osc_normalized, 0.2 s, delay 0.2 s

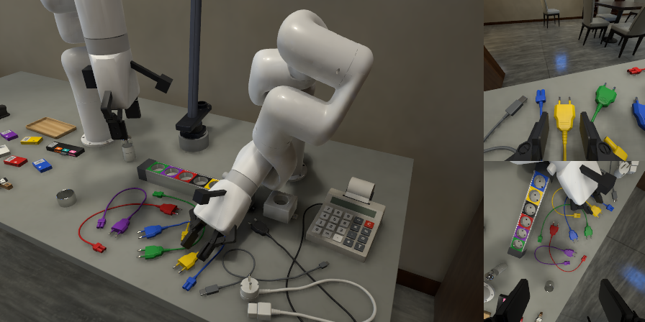R 389 37 1057, 0 4 -100, 96 28 1, 89. L 450 209 815, 76 -36 -54, -42 -91 0, 44. Camera 945 458 1390, -80 -24 -55, -29 96 0

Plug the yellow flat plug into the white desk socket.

[0.000, 0.000, 0.000, 0.000, 0.000, 0.000, -1.00, 0.002, 0.001, -0.008, 0.000, 0.000, 0.000, 0.02]
